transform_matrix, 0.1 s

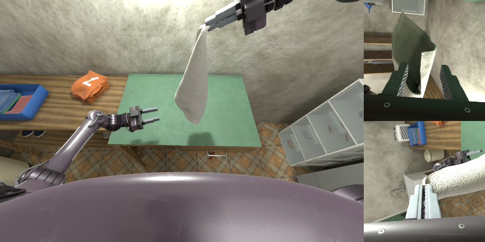R 515 -75 580, 7 88 -47, -4 -47 -88, 3. L 488 129 188, 24 -97 -1, 97 24 0, 48. Base. Head 0 60. Camera 122 0 760, 50 0 -87, 0 -100 0
right matrix: 0.996 -0.041 0.074 0.515 -0.084 -0.469 0.879 -0.075 -0.001 -0.882 -0.471 0.580; gripper: 0.003
left matrix: -0.006 0.970 0.245 0.488 0.010 0.245 -0.969 0.129 -1.000 -0.003 -0.011 0.188; gripper: 0.048
base: 0.000 0.000 0.000
head: -0.001 1.048

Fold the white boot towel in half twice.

right matrix: 0.989 -0.065 0.129 0.512 -0.145 -0.466 0.873 -0.075 0.004 -0.882 -0.471 0.581; gripper: 0.000
left matrix: -0.002 0.968 0.249 0.489 0.010 0.249 -0.968 0.127 -1.000 0.001 -0.010 0.190
head: 0.000 1.047
